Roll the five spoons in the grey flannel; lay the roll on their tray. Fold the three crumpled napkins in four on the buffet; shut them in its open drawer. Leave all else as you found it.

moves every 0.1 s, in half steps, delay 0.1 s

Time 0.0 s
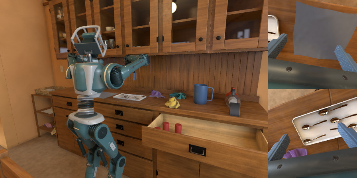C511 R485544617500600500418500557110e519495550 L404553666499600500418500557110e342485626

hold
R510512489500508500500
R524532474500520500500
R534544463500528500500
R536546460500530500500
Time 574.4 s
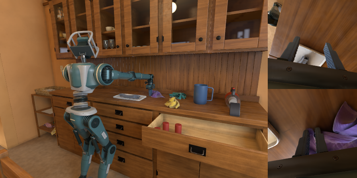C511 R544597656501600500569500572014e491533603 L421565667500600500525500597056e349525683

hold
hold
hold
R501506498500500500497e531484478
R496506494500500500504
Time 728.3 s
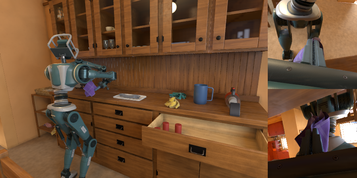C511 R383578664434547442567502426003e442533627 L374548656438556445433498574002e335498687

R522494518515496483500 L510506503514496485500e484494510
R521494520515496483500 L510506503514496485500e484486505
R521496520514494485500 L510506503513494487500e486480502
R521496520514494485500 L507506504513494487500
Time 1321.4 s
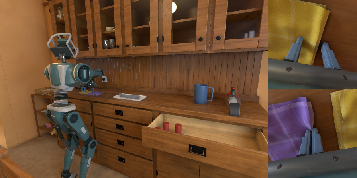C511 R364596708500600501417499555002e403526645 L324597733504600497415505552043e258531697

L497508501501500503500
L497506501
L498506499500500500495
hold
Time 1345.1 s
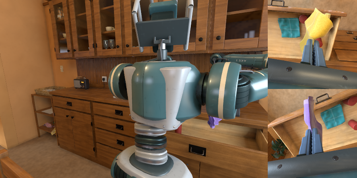C511 R608552442500600500421500561002e647503378 L552552484500600500421500562003e483514509

B504483495
B506477494
B507472493
B507468492
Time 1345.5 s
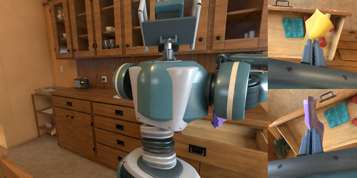C511 R615552438500600500422500562002e654503374 L560552481500600500422500563003e491514507

B507466491
B508465491
B509465491
B508466491
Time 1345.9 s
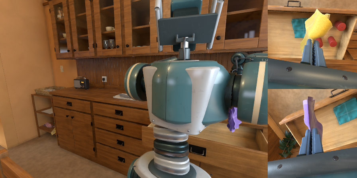C511 R629552429500600500424500564002e667503364 L576551474500600500424500565003e508514501

B507468492
B506472493
B506476493
B505481495
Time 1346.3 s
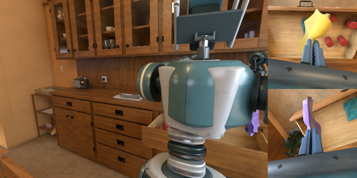C511 R643552420500600500425500566002e679503354 L591551466500600500426500567003e524514495

B503487497
B501493498
hold
hold
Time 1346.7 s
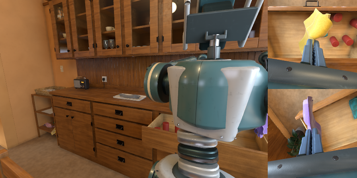C511 R650552416500600500426500567002e684503349 L598552463500600500426500568003e531514492

hold
hold
hold
hold
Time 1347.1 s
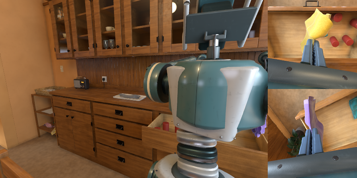C511 R649552416500600500426500567002e684503350 L597552463500600500426500568003e531514492

hold
hold
hold
hold
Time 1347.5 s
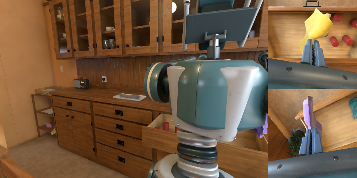C511 R649552416500600500426500567002e684503350 L597552463500600500426500568003e531514492

hold
hold
hold
hold
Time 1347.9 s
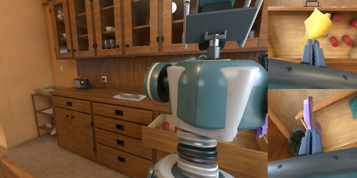C511 R649552416500600500426500567002e684503349 L597552463500600500426500568003e531514492

hold
hold
hold
hold
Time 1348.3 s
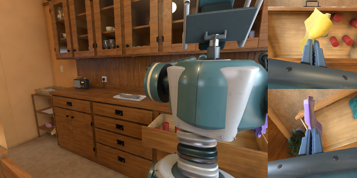C511 R649552416500600500426500567002e684503349 L597552463500600500426500568003e531514492

hold
hold
hold
hold
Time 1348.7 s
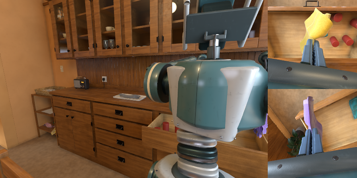C511 R649552416500600500426500567002e684503349 L597552463500600500426500568003e531514492

hold
hold
hold
hold
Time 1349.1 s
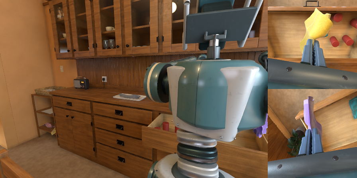C511 R649552416500600500426500567002e684503349 L598552463500600500426500568003e531514492

hold
hold
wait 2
R506500501 L505502498500498500500
R514500503 L513502497
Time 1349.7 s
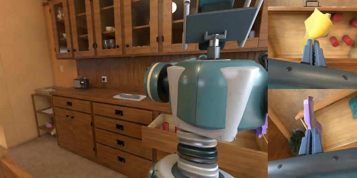C511 R650552416500600500426500567002e684503349 L598552463500600500426500568003e531514492

R527502505 L525504495500496500500
R536502505 L537506494498492499500
R546502507500502500500 L547510492498490499500
R554502509 L551510492499488497500
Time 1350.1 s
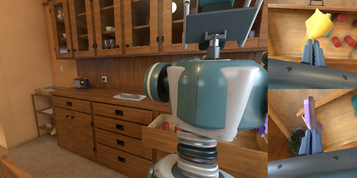C511 R656552417500600500426500567002e685504348 L604553461501600499423501564003e535514492

R558504509500502500500 L554510491499488497500
R560504510 L556510490499488497500
R557502511 L557510489499486497500
R557502511500502500500 L555510489501486498500
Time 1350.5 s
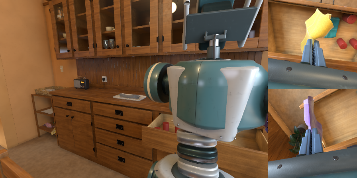C511 R669553419500600500427500568002e685506346 L616555459502600498418503557003e546515490

R556504508 L555512489498488499500
R554504505 L555514489498490499500
R547504499501502498500 L554518491499494497500
R541506494 L554522491500498496500
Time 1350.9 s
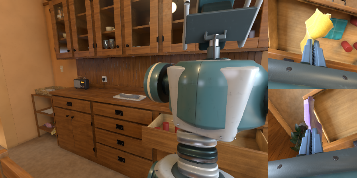C511 R680554420500600500427500569002e686507346 L628558457503600498413503549003e556516486

R537506489 L554524491498500495500
R538506488 L555526489e540506478
R538506488 L554526491499500497500
R537506489500502500500e500496491 L552524490498500495500
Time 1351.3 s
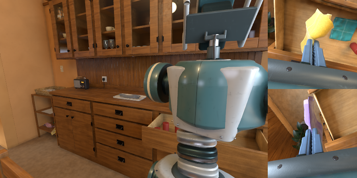C511 R689555418500600500428500569002e686508343 L640563455505600497413506549003e565518482

R537506489 L552526490
R537504489 L552526490499500497500
R538508488 L554524491499500497500
R539508488500502500500 L552526490498500495500
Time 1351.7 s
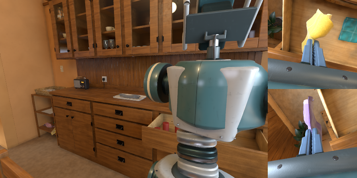C511 R697556415500600500428500570002e686508341 L651569453507600496413508549003e574520476

R534508490 L546534489498500495500
R529508492 L538540488498500495500
R527510491 L534544486496500494500
R527510491500502500500 L530548486496500494500
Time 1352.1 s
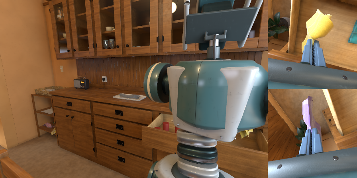C511 R704558413500600500429500570002e686510340 L660577450510599494414512549003e581524469

R526510493 L530550486496500494500
R527512491 L530550486497500492500
R527512491 L530550486497500492500e515524479
R527510491500502500500 L530550486496500494500e517518475
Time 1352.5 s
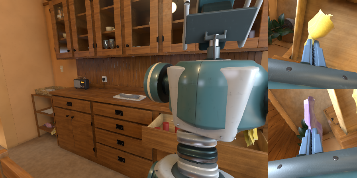C511 R710561411500600500429500571002e687511340 L667588447515598491414518549003e584531465

R523510494 L524550488496500494500e511524479
R517510497 L516550490496500494500
R512508499 L509552496496500494500
R509508500 L506552496497500492500
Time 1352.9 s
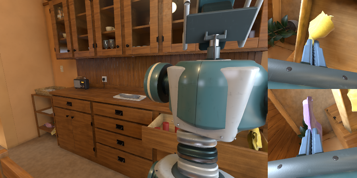C511 R714563410500600500430500571002e687512340 L671599444519597488415522548003e587536460

R509508500 L505548498
R507506499 L504538500497500496500
R504504500 L503528499497500496500
L503518499
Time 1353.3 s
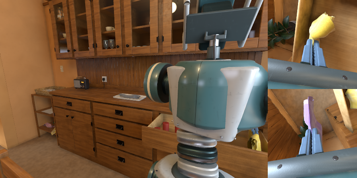C511 R716564410500600500430500571002e687513341 L672608444523596487416526548003e586542458

R502500501 L500508500
hold
hold
hold
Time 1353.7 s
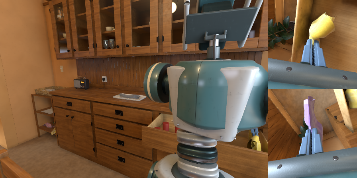C511 R717565410500600500430500571002e687513341 L672610444523596487416527548003e586544457

hold
hold
hold
hold
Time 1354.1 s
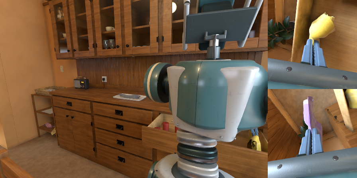C511 R717565410500600500430500571002e687513341 L672610444523596487416527548003e586544457

hold
hold
hold
hold
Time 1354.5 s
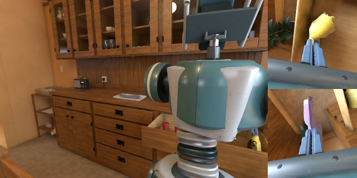C511 R717565410500600500430500571002e687513341 L672610444523596487416527548003e586543458

hold
L500500500499500497500
L499502502498500495500
R497500501 L496502503496500491500
L494504504490500484500
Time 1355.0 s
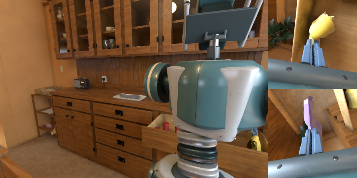C511 R717565410500600500430500571002e687513341 L672610444526596486417530547003e585544459

L488506505488500480500
L481508511489500481500e454518542
L478506513492500485500
L470508516
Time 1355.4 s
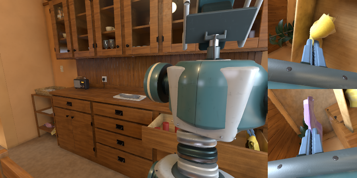C511 R716565410500600500430500571002e687513341 L669611446538590479422544545003e576548467

L462510521
L456510525
L453512526
L453514526
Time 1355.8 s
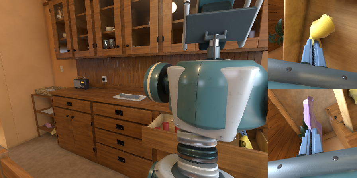C511 R716565410500600500430500571002e687513341 L661613451540589478423546544003e567550473

L456516525
L459516524
L457518523
L456520525501500503500e464498518
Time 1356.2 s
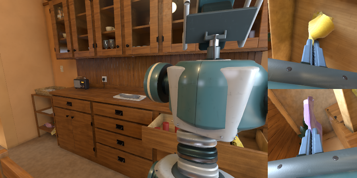C511 R716565410500600500430500571002e687513341 L651617456540589478423546544003e558552478

L456522525502500505500
L460526522504500506500
L462532521504500506500
L468530520504500506500
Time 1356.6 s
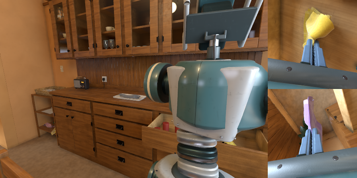C511 R716565410500600500430500571002e687513341 L642622461537591479421542545003e550552481

L472524515504500506500
L479516512502500505500
L487510507501500503500
L496504504
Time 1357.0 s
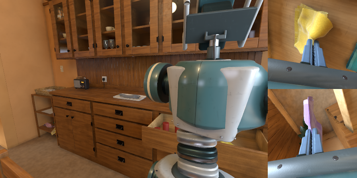C511 R716565410500600500430500571002e687513341 L637627464533592481420538546003e547553482

hold
L500500500
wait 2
L497504501501500503500
L494508504503500504500
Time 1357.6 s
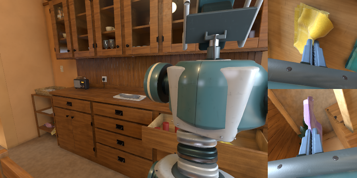C511 R716565410500600500430500571002e687513341 L636627465533593481420538546003e547553482

L487514507505500507500
L481520511507500513500
L478526513508500515500
L475530514509500518500
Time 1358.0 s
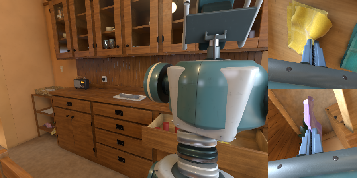C511 R716565410500600500430500571002e687513341 L633631466526595485417530547003e548554482

L471532517512500521500
L471530517513500522500
L475528514512500520500
L479524512510498516500
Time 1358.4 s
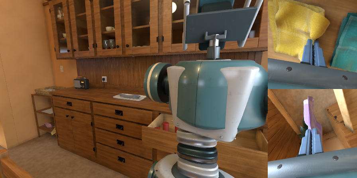C511 R716565410500600500430500571002e687513341 L627637470511599494414513549003e551554480

L485516508507500513500e516496495
L490510506504500509500
hold
L498502499
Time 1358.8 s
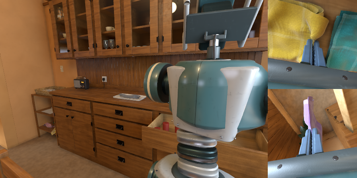C511 R716565410500600500430500571002e687513341 L624641472503600498413504549003e555554479

hold
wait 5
L497502501500500500510
L496502503500500500519
L494502504
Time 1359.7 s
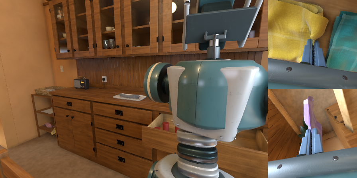C511 R716565410500600500430500571002e687513341 L624641472503600498413504549003e554554479

L494500504500500500518
L491498504
L488498505
L487498509
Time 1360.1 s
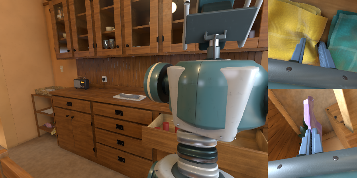C511 R716565410500600500430500571002e687513341 L622641472503600498413504549030e553554479

L484500510
L484498510
L482498509500500500503
L485494508
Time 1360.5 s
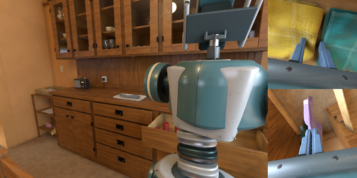C511 R716565410500600500430500571002e687513341 L619641474503600498413504549030e550553481

L487492507
L490484506
L494478504
L496484503
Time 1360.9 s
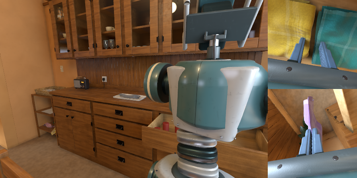C511 R716565410500600500430500571002e687513341 L616638476503600498413504549033e546552483

hold
hold
hold
L501494498501500503500
L501486498
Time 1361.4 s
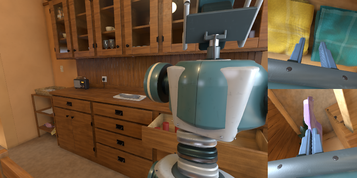C511 R716565410500600500430500571002e687513341 L616636476503600498413504549033e545551483

L501476498501502503500
L500468496503502504500
L501454489503500504500e506472510
L503446486501500503500
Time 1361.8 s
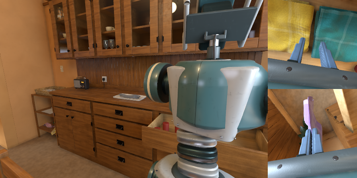C511 R716565410500600500430500571002e687513341 L616632476501600500413501550033e546549484

L503442481
L503440477
L503440477
L505444478
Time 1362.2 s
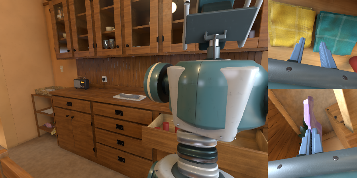C511 R716565410500600500430500571002e687513341 L616619472500600500413500550033e546543486

L504454479
L503462486
L501474489
L501484494
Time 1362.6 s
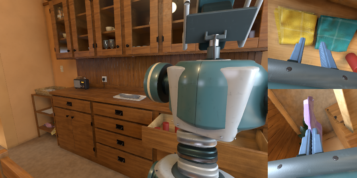C511 R716565410500600500430500571002e687513341 L617609468500600500413500550033e546539488

L502492496
hold
hold
hold
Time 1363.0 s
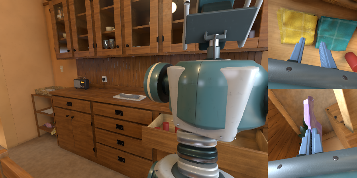C511 R716565410500600500430500571002e687513341 L617606467500600500413500550033e547538488

R498504504 L497498501
R496510507501498498500 L496496500
R491518513499496497500 L495490502e498488504
R487526518498494499500 L493486501
R484532523498494499500 L489484499
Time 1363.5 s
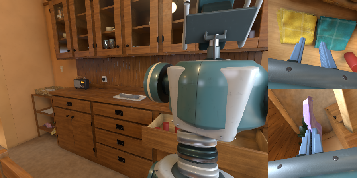C511 R715567411501600500429501570002e687513342 L617605467500600500413500550033e546537488

R482534527499494497500 L488482501
R481536529499492497500 L488480501
R482538527499492497500 L488480501
R484536528499492497500 L488482501
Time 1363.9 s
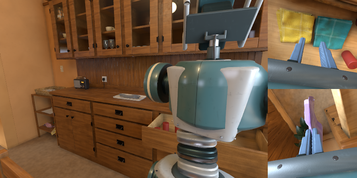C511 R711574417502600499425503566002e686516347 L614601467500600500413500550033e544535489

R482536527499492497500 L488482501
R479536528499492497500 L486478502500498500500
R478536525498492495500 L481476502
R478534522496490494500 L477474502
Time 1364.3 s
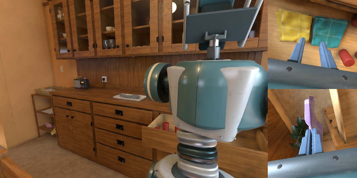C511 R708582423504600498421505562002e686519352 L612597467500600500413500549033e541533490

R474532521495490493500 L473472500
R472534520495490493500 L470470501
R471532521495490493500 L470470501
R474532521493488492500 L470470501
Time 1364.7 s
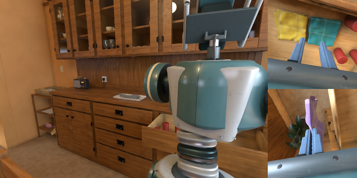C511 R702589428510599495417511555002e685522357 L606591467500600500413500549033e535530492

R474532521494490490500 L472472502
R470524520493494487500 L479482501
R465514520491498482500e484494546 L489490499
R462508521488500479500 L494496499
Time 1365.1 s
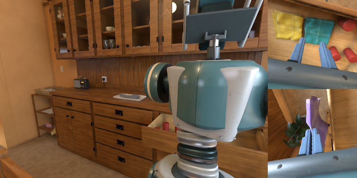C511 R696596432517598491415520549002e682524364 L600585467500600500413500549033e530527492

R462506521488500479500 L494498499
R463508520488500480500 L495498497
R465508520489500481500 L496494498
R465518520493500487500
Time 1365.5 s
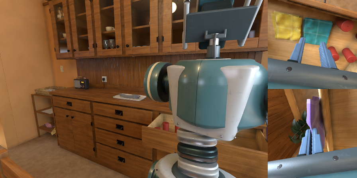C511 R688598437532593482419537546002e677523375 L599585467500600500413500549033e528526492

R466526519496500494500
R470530516497500496500
R469532518
R466532519499500497500
